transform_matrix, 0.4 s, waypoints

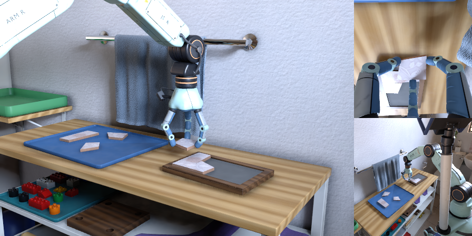R 566 123 58, 1 1 -100, 99 -15 0, 62, tips 0 -37 147, 34 20 147, -35 20 147. Base. Camera -7 -793 369, 50 84 -22, 86 -51 1
matrix: 0.147 0.989 0.006 0.566 0.989 -0.147 0.007 0.123 0.007 0.005 -1.000 0.058; gripper: 0.062; thumb: 0.000 -0.037 0.147; index: 0.034 0.020 0.147; middle: -0.035 0.020 0.147
base: 0.000 0.000 0.000

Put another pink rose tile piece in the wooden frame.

matrix: 0.248 0.969 0.006 0.604 0.969 -0.248 0.001 0.034 0.003 0.005 -1.000 0.058; gripper: 0.047; thumb: 0.000 -0.032 0.146; index: 0.028 0.015 0.145; middle: -0.028 0.015 0.145
